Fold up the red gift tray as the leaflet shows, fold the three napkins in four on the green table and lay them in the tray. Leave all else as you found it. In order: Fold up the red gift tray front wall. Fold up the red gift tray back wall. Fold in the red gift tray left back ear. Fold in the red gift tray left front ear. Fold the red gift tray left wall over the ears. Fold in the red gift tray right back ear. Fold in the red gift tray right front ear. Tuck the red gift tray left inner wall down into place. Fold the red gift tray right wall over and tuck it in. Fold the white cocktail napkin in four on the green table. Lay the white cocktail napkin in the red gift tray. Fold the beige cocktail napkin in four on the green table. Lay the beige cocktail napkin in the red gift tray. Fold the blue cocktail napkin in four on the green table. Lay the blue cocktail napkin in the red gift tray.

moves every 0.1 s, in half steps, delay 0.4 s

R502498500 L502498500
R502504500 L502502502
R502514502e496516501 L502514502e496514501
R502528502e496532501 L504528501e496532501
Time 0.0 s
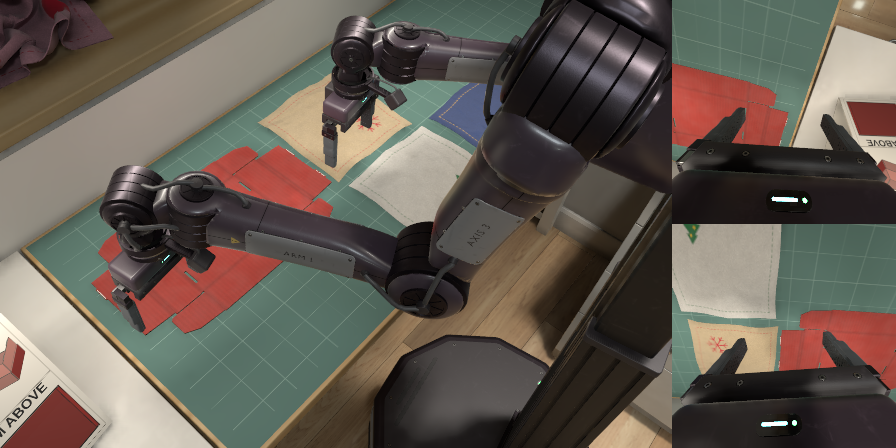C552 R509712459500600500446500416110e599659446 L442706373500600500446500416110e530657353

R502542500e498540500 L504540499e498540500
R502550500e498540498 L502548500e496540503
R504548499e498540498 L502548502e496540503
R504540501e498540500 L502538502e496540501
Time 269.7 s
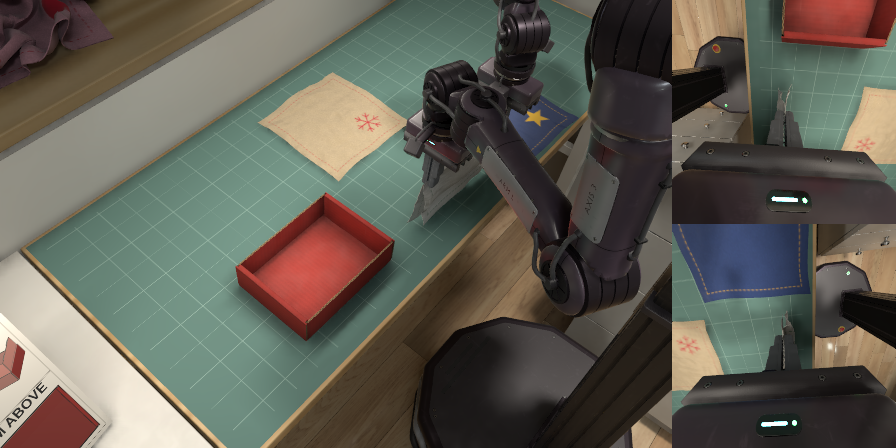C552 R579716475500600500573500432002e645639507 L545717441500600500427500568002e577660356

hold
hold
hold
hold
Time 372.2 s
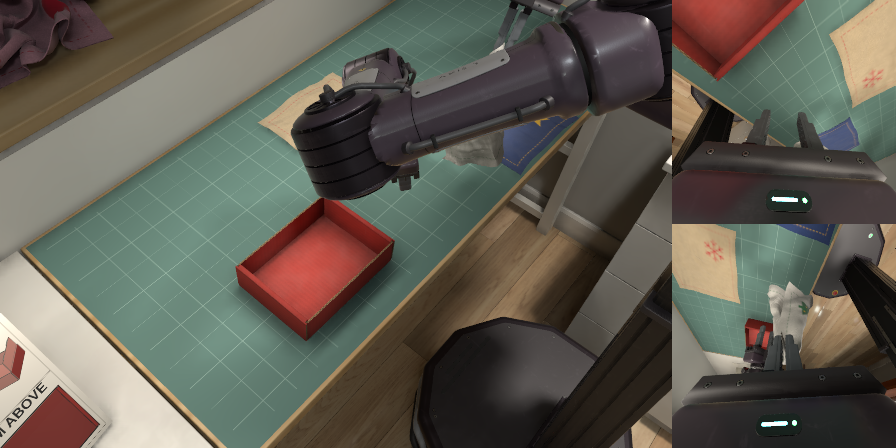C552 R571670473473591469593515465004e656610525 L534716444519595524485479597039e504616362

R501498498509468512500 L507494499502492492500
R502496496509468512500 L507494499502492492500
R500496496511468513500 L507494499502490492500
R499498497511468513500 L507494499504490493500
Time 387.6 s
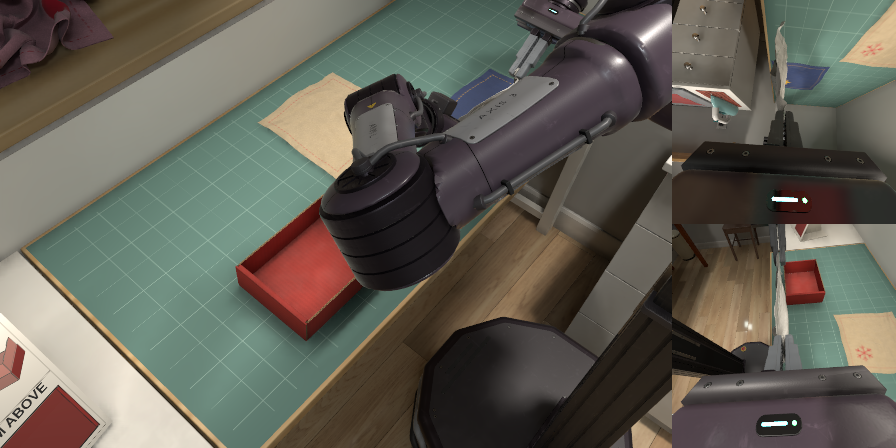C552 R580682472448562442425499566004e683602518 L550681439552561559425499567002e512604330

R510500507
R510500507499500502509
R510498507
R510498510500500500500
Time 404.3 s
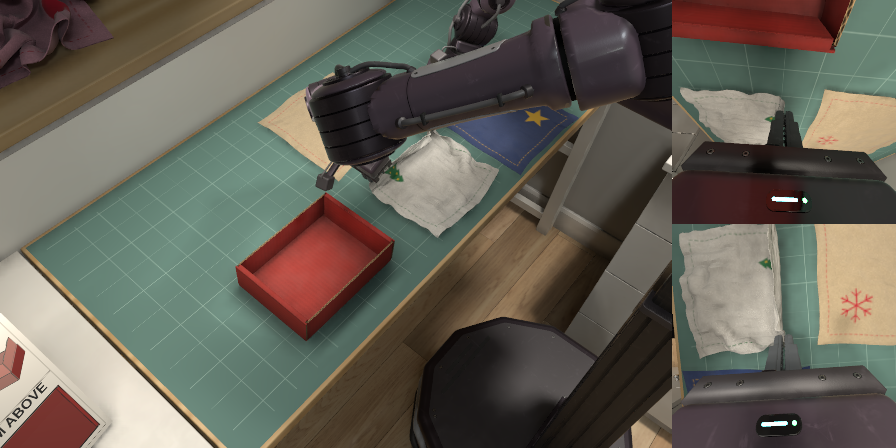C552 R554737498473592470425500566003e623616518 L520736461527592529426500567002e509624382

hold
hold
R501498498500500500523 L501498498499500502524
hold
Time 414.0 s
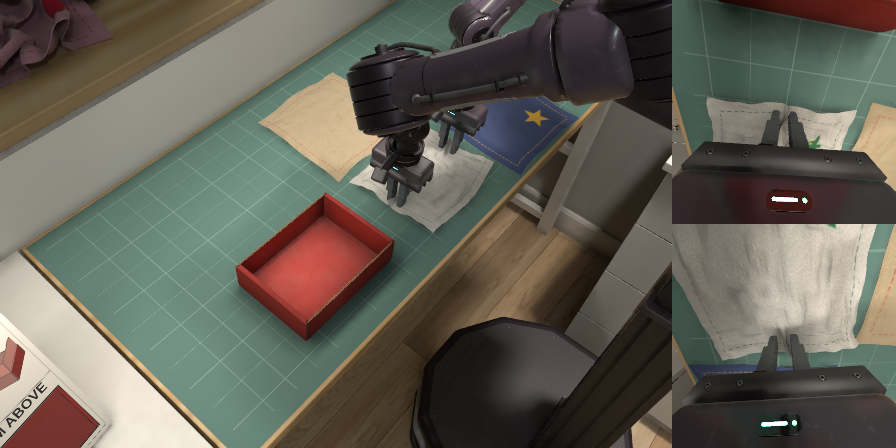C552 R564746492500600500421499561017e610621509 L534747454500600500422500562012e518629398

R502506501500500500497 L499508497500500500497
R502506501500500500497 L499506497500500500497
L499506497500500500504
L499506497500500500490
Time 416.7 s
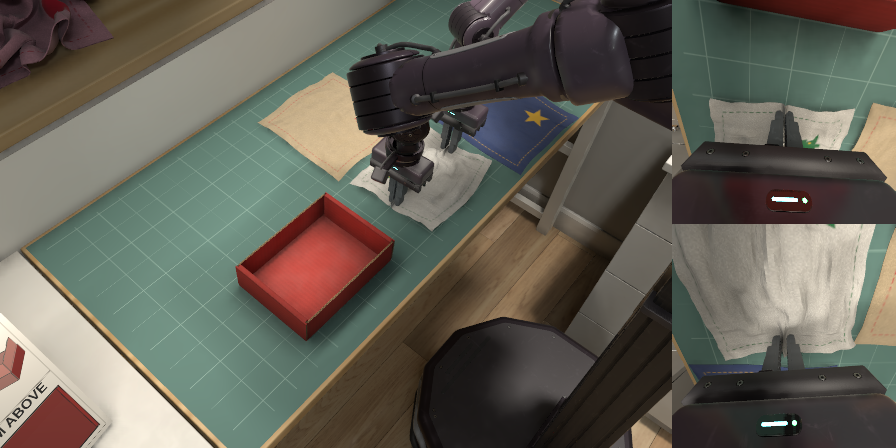C552 R564746492500600500421500561008e610621509 L534747454500600500422500562002e518629398

L502508496
hold
hold
hold
L502506496
hold
hold
L502508496
hold
hold
hold
L502506496
hold
hold
L502508496
hold
hold
hold
L502506496
hold
hold
L502508496
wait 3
L502506496
hold
hold
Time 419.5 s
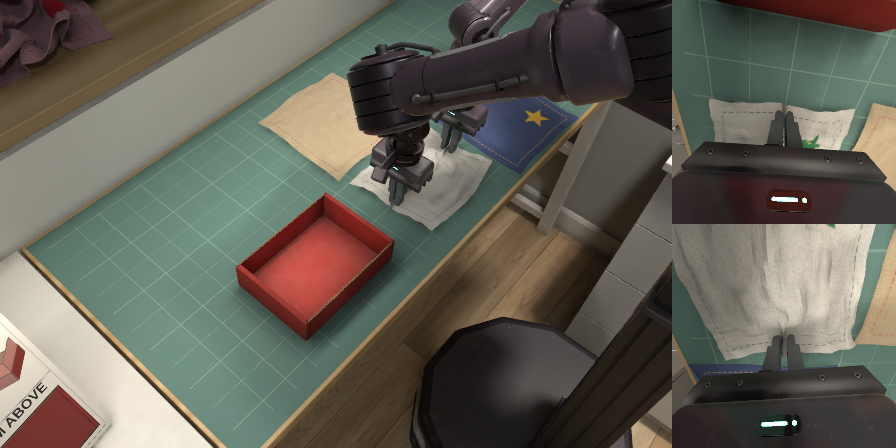C552 R564746492500600500421500561008e610621509 L534747454500600500422500562002e518629398

L500508496
hold
hold
hold
hold
R502508501
hold
hold
R502506501
hold
hold
hold
hold
L500506496
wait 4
R502504501
hold
R502504501499500502495
hold
hold
hold
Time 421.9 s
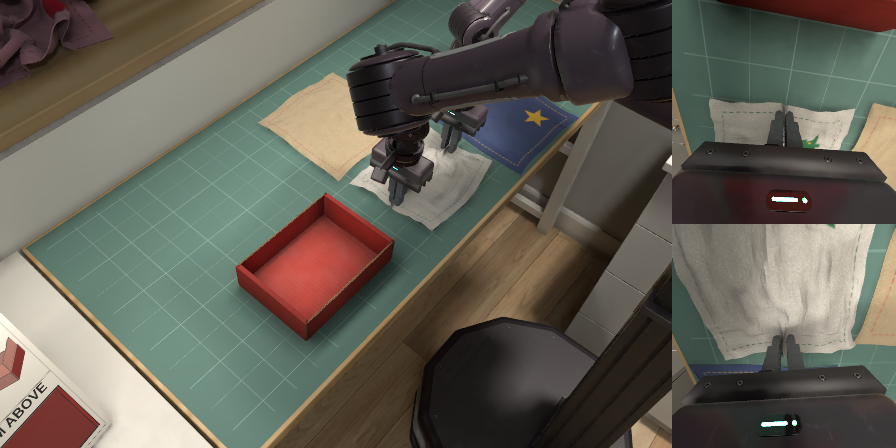C552 R564746492500600500421500561008e610620509 L534747454500600500422500562002e518629398

hold
hold
hold
hold
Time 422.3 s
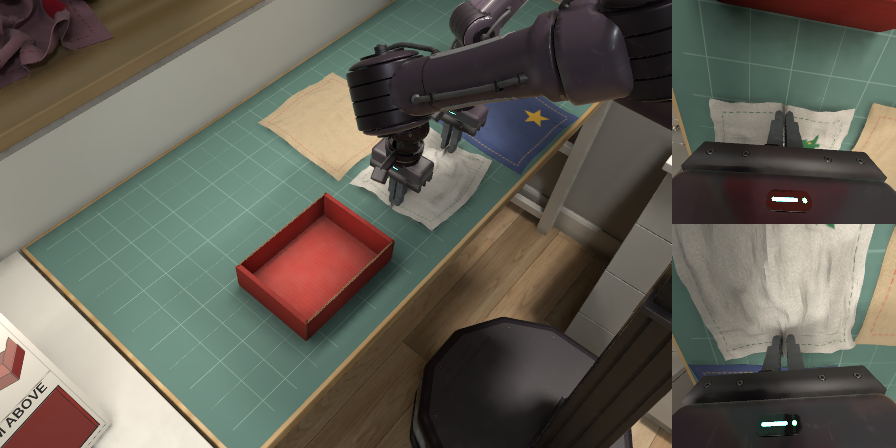C552 R563746492499600500421499561002e610620509 L534747454500600500422500562002e518629398

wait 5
R504494500 L500498496
R504484502501502498500 L500486496
R501470503 L496470498500498500500
R499460502 L496460500
R501456503 L496456500
R498458504 L495456502
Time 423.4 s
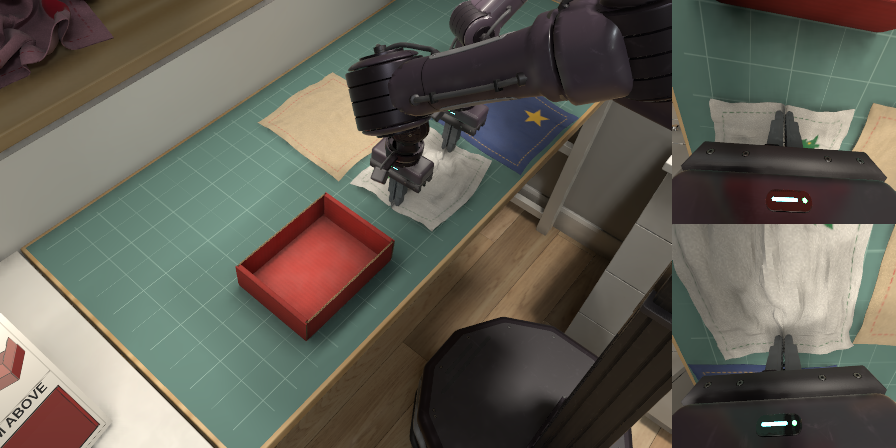C552 R564746492499600500421500561002e611620510 L534746454500600500422500562002e517629398

R494460506 L491460504
R491460509497500501500 L491460509
R490460510495500504500 L488460509
R490460510494500506500 L487460511
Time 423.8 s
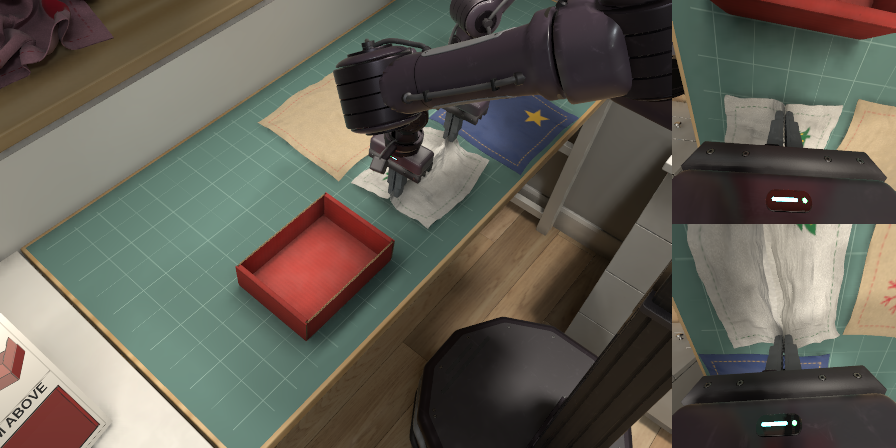C552 R563737493500600500421500562002e612614514 L532737454500600500421500562002e513625395

R488460509495500504500 L487460511
R487462511495500504500 L487462511
R487464511495500504500 L484464512e493476512
R487466511496500503500 L483464511
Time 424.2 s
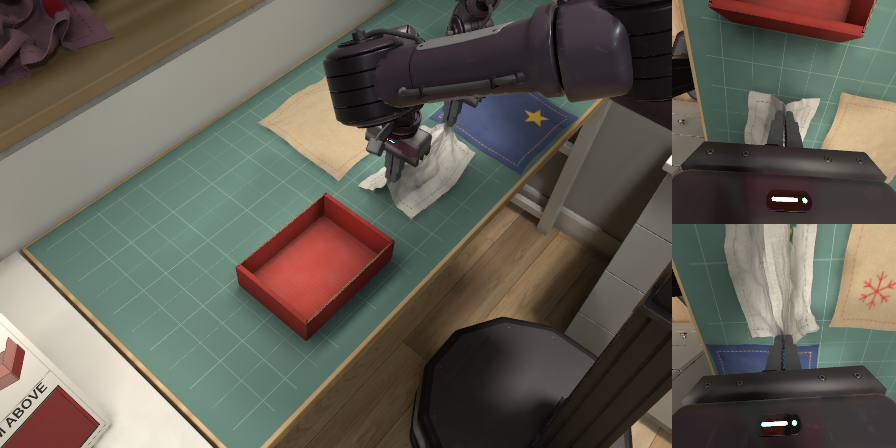C552 R561729495498600498422500562002e614609517 L530730456500600500421500562002e511622395

R488470509496500503500 L486470509
R493478505 L492480507
R496488503 L496490503
hold
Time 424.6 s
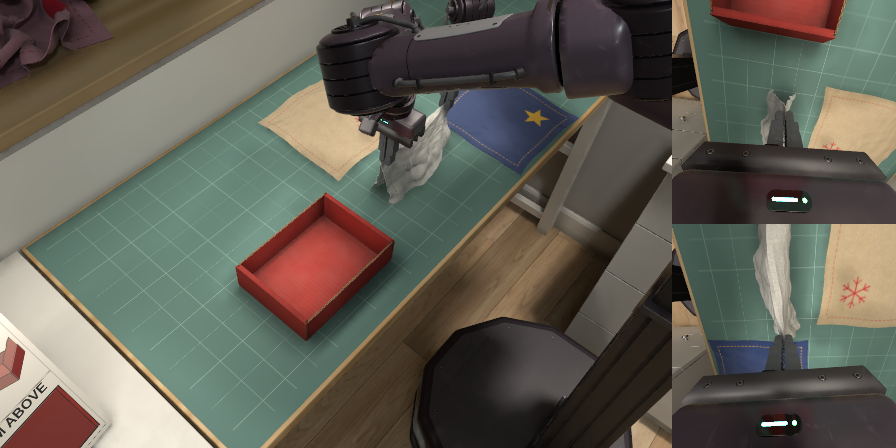C552 R558720498494600494422499562002e617603520 L526720459500600500421500562002e508616396

hold
hold
hold
hold
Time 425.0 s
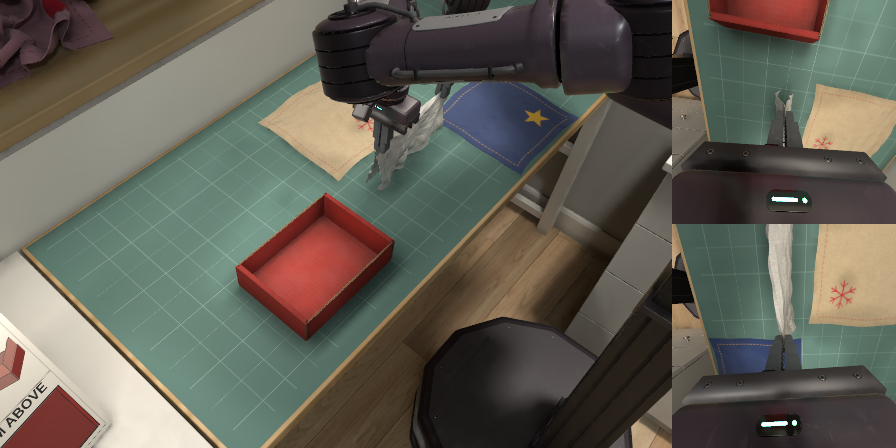C552 R556716499494600493422500562002e618602521 L524717461500600500421500561002e508615396

hold
R502500496
hold
hold
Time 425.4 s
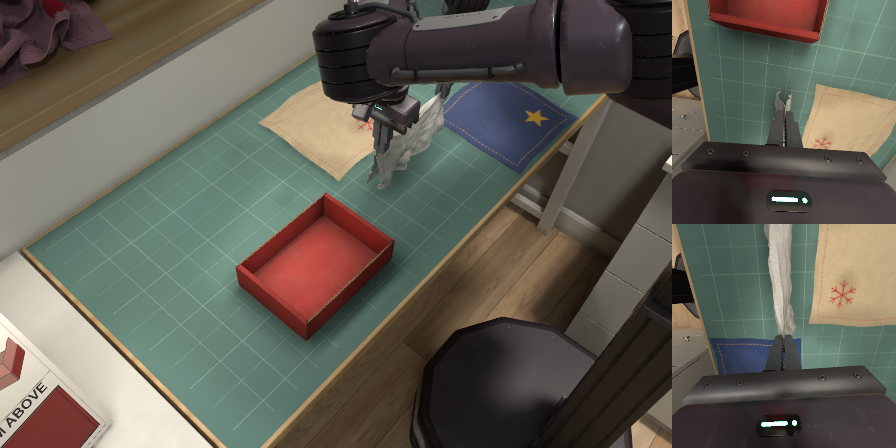C552 R556716499494600493422500562002e618602521 L524717461500600500421500562002e508615396

hold
hold
hold
hold
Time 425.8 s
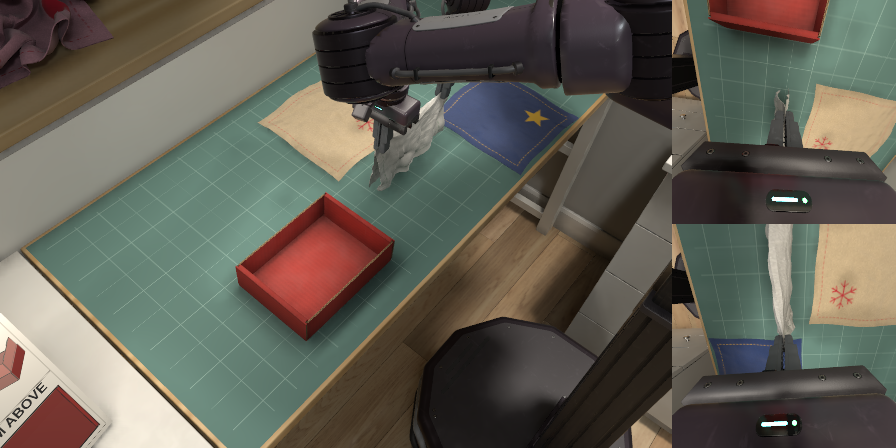C552 R556717499494600493422500562002e618602521 L524717461500600500421500562002e508615396

hold
hold
hold
hold
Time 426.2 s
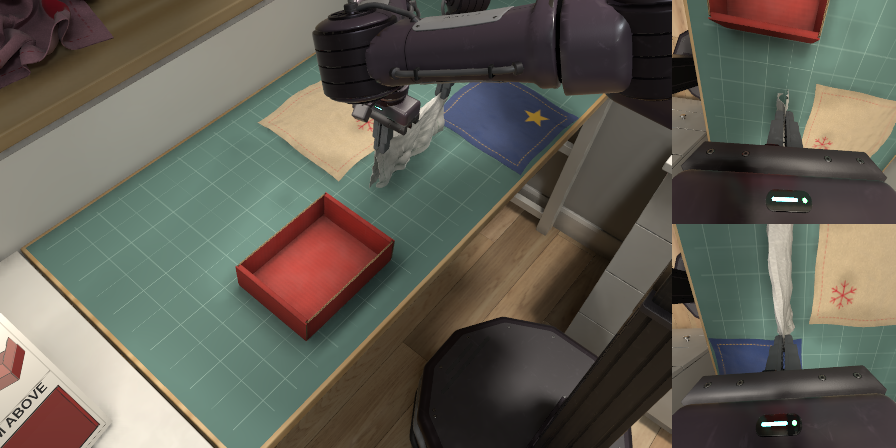C552 R556717499494600493422500562002e618602521 L524717461500600500421500562002e508615396

hold
hold
R506504497502502505500 L505506496504502505500
R511512492502504513500 L509512491509506509500
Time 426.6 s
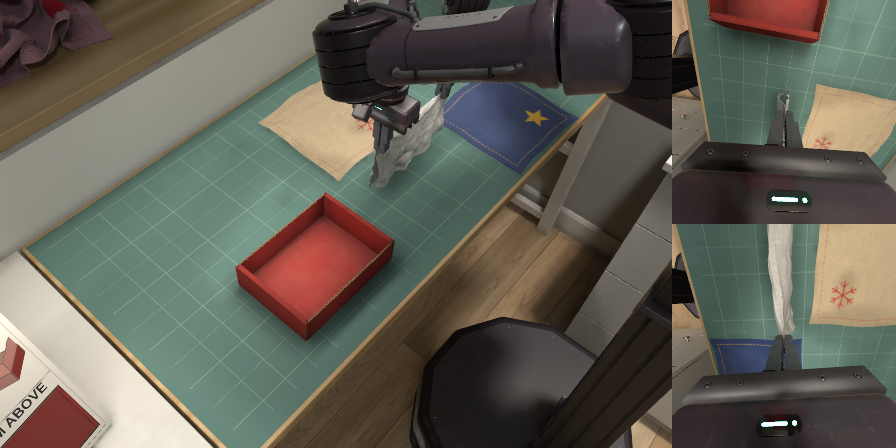C552 R556717499494600493422500562002e618602521 L524717461500600500421500562002e508615396

R519520485506506519500 L517520486510508515500
R524522481507506522500 L523524483514508517500
R527522480507506522500 L527524480516504517500
R527520480507504520500 L525520479514502517500
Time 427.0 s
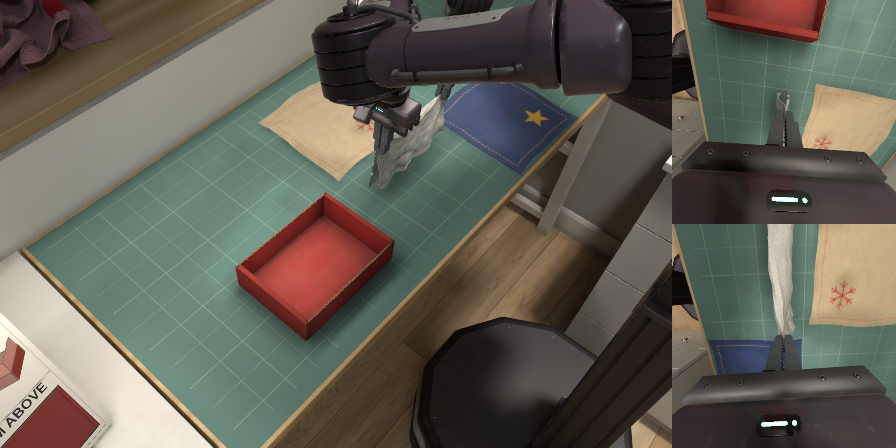C552 R557718498489599494423496563002e621603522 L525718460497600503423496563002e508615394

R527520478506502519500 L525520479513502514500
R526520477504502518500 L526520477512500511500
R527520476505502516500 L527520478511500513500
R528518477505502516500e536526497 L526518477511500513500
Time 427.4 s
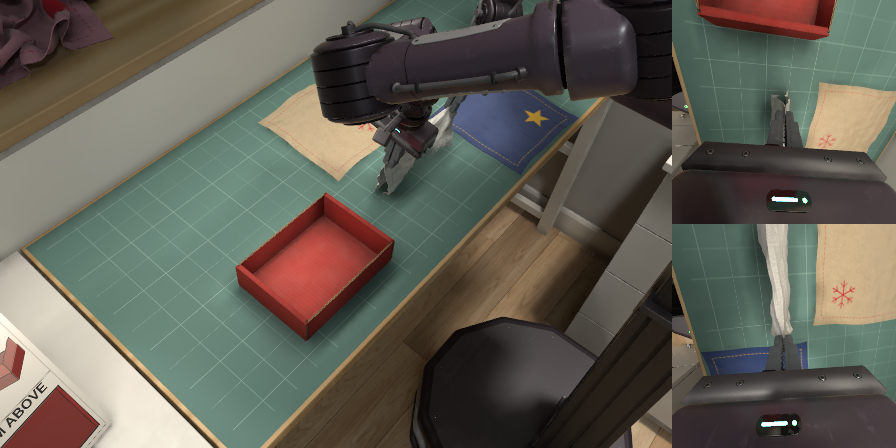C552 R563723494474596500427480565002e630607524 L530724456484598514427479565002e508619389

R526518477506502519500e542534493 L526520477511500513500
R526522477507502520500e532534490 L525522479513500514500
R525524479507502517500 L524524481513500514500
R522524480507502517500 L522524480513500514500
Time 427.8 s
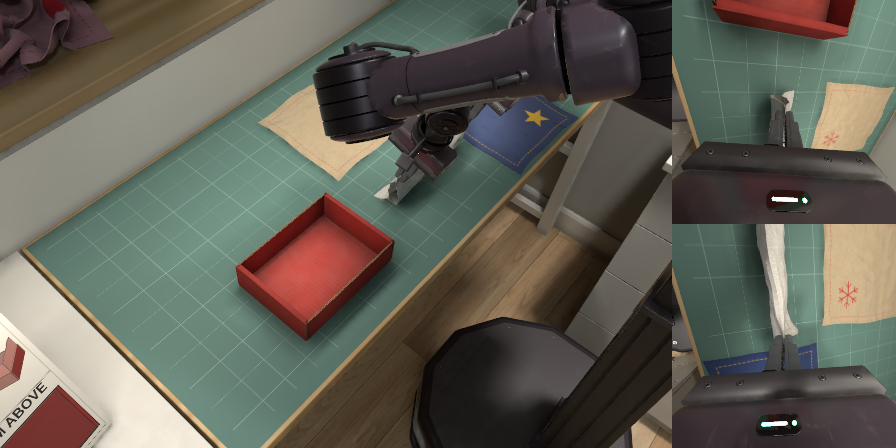C552 R568727490463593503431470566002e636610524 L535728453476595521429468563002e508621387

R522524480508504518500 L522524480513500514500
R523524478508504518500 L522524480513500514500
R523524478507504517500 L523524478511500513500
R523524478505504516500 L523524478511500513500
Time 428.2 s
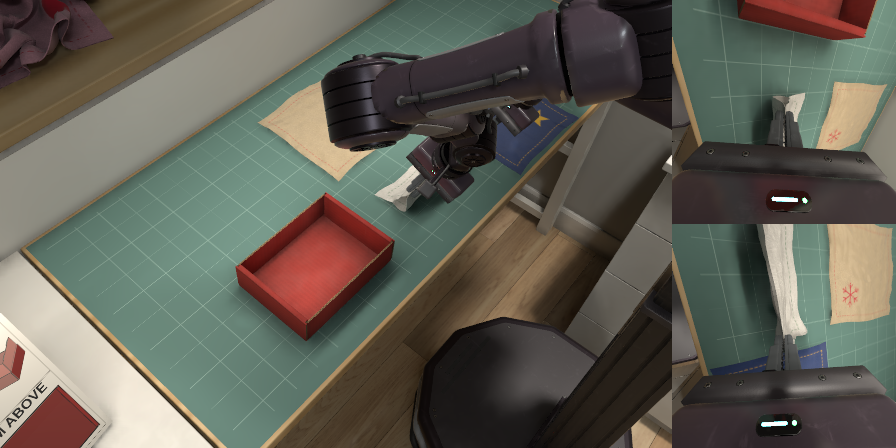C552 R573732486451587508437458565002e643616523 L540733448467589530433455559002e510624386

R523522478505506516500 L523524478511500513500
R522522480503506515500 L521522477510500510500
R518518483503504511500 L518518483507500508500
R514512487502502508500 L511512488505500507500e517522498
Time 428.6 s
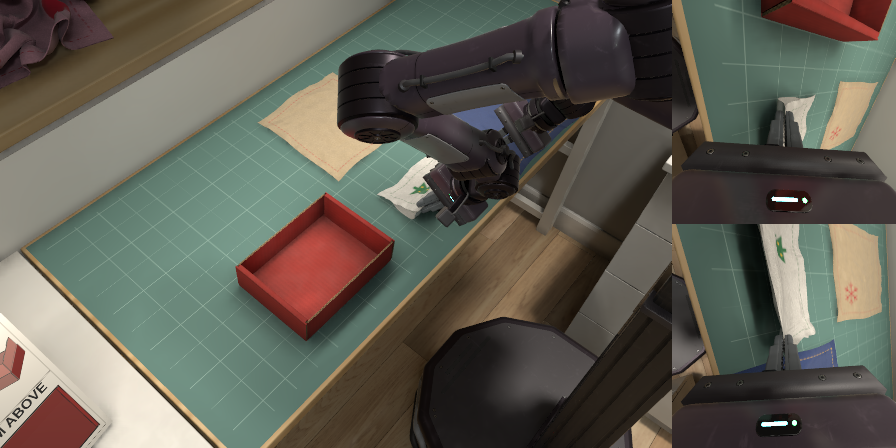C552 R578738481441579514444447564002e644625518 L545739444458582538438443554002e514627393

R506506492 L506506489e507516488
hold
hold
hold
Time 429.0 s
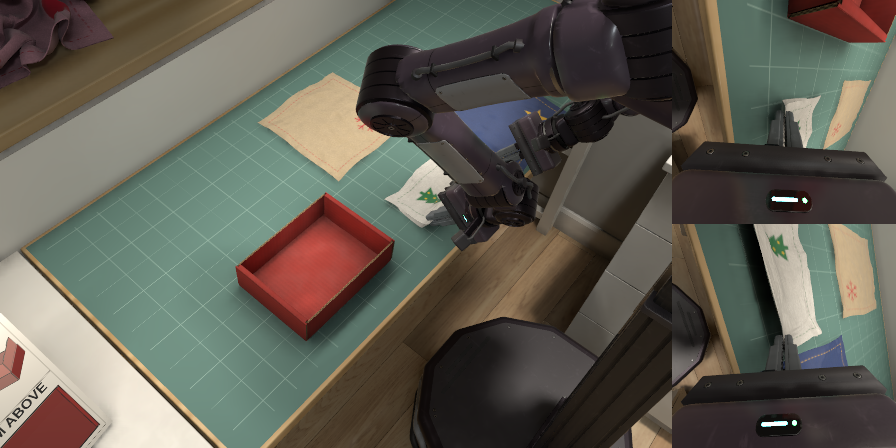C552 R583743477433572518452440564002e644635511 L550744440451576543443435550002e521633400

hold
hold
R504496497502502501518 L502496496500500500518
R505494496 L503494495
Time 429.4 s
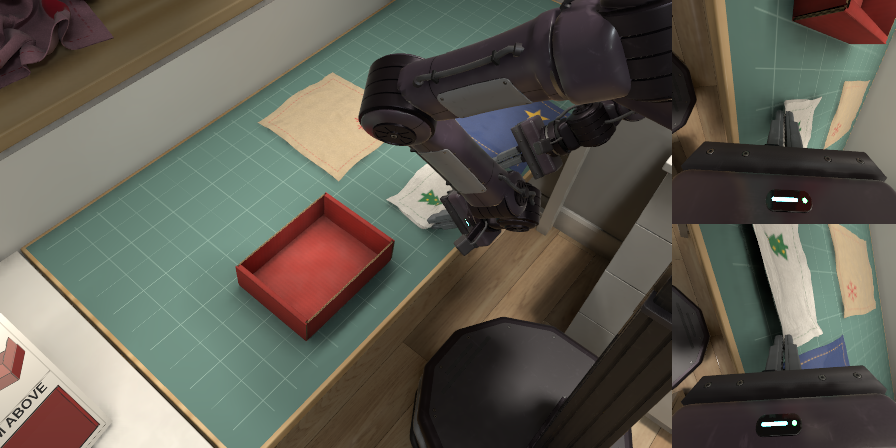C552 R583744477433572518453440564002e644635511 L550744440451576544443434550002e521633399

L502496496
R501496498
hold
hold
hold
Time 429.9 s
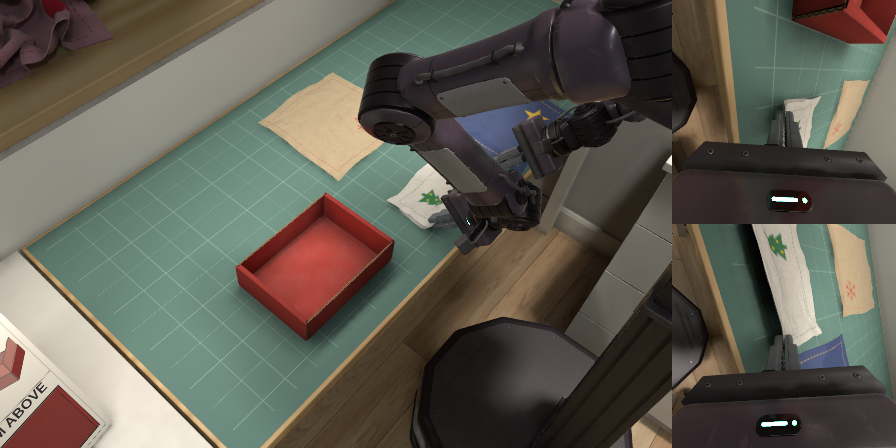C552 R584743476433572519453439564002e644635511 L550743439451576544443435550013e521633399

hold
hold
hold
R499498497
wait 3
R508498493 L508498493e499508488
R518496487 L517496486e502514479
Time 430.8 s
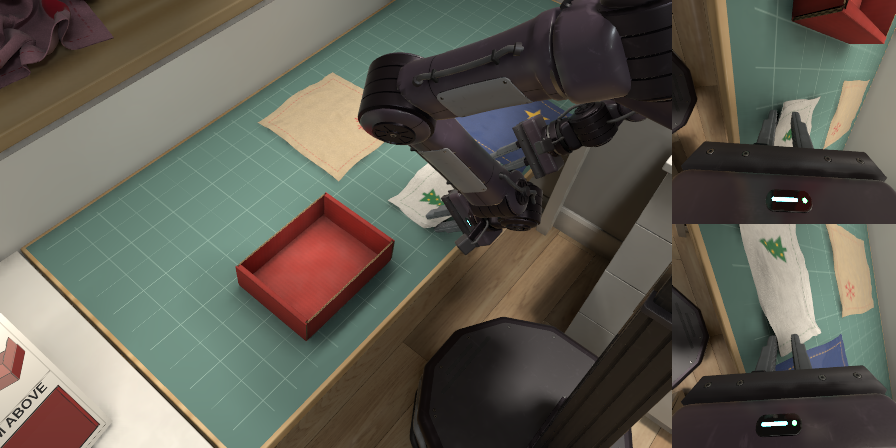C552 R583743476433572519453439564020e644635511 L550743439451576544443435550020e521633399

R526492482498500499500 L520494479e503518472
R529490479e518500501 L524490477501500498500e504518471
R523488483499500497500e520498501 L519488476499500497500e501514473
R514486487497500496500 L512486482496502498500e495504479
R505484491495504497500 L504480484493506496500e482490479
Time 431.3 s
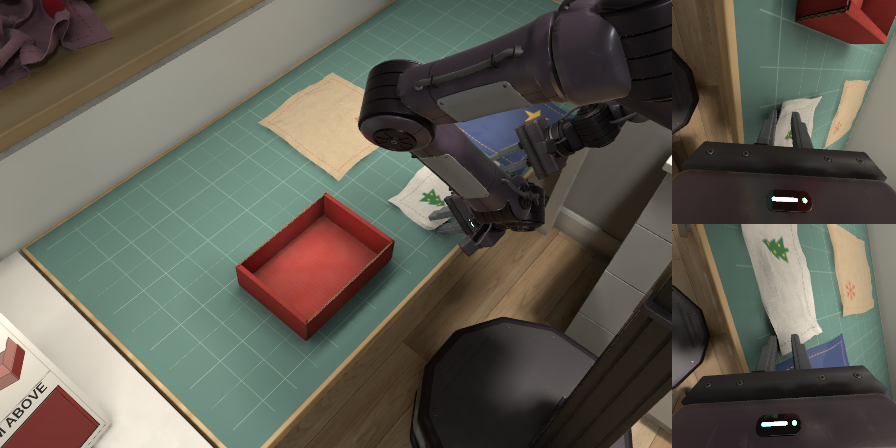C552 R585742475433572519453439564020e645636511 L552743438451576543443435550020e521635397

R501480494491508495500 L501472485489512494504e469476474
R498474492486514492500 L500466484485520494500
R498472492480520491503 L500464484482524495505
R499472488478522490500 L498464483483526498500
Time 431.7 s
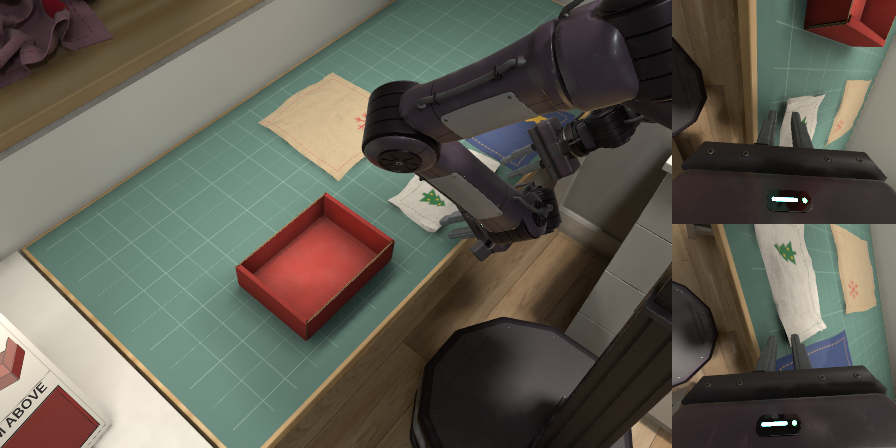C552 R590739472435574518452442566020e649634512 L556740433453578542443437552020e520636390

R499472488478524490505 L496468482485526499506
R498476487478524490500 L492474485487524500500
R498482487481522490500 L488478484488524501500
R495488488485522490500 L483478484487524502500
